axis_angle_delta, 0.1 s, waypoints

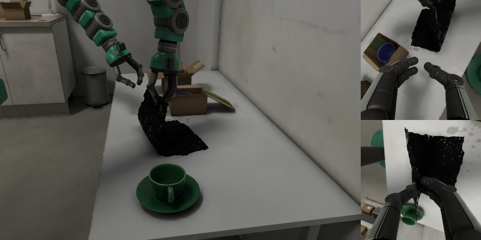R 631 169 131, -17 -14 -97, 94 29 -21, 0, tips 0 -7 147, 12 7 148, -12 8 148. L 557 349 135, 50 -42 -76, -83 -49 -28, 11, tips 0 15 146, 12 -13 146, -12 -13 146. Camera 564 -649 447, 14 89 -43, 99 -16 1

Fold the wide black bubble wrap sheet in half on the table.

right position: 3.0 0.7 -7.2; rotation: 0.58 -0.81 0.08 6.1; thumb: 0.0 1.5 -0.7; index: 0.0 -1.2 -0.5; middle: 0.0 -1.1 -0.4
left position: 0.1 -0.1 0.0; rotation: -0.38 0.28 -0.88 0.1; thumb: 0.0 0.0 0.0; index: 0.0 -0.1 0.0; middle: 0.0 -0.1 0.0
